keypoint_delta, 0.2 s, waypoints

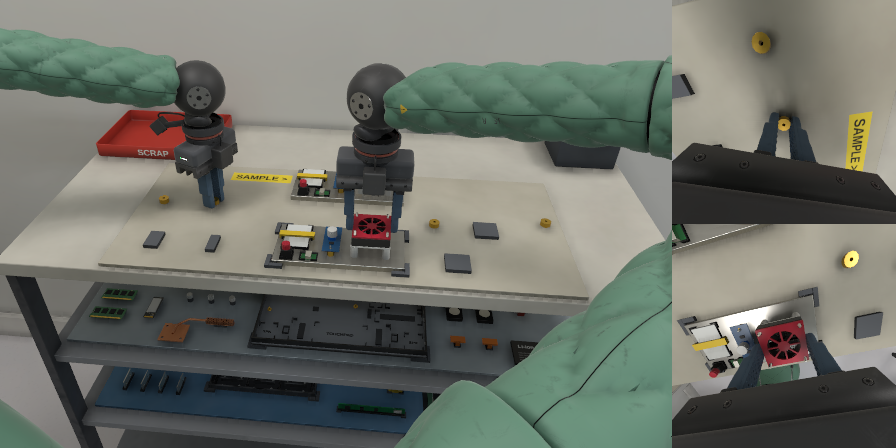R 60 502 718, 0 100 0, 100 0 -9, 59. L -221 547 859, 0 100 0, 48 0 88, 16. Camera 569, 0 58 82, 100 -1 0

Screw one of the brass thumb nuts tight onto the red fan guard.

R500502500493499500507500499 L500500500495500493504500508
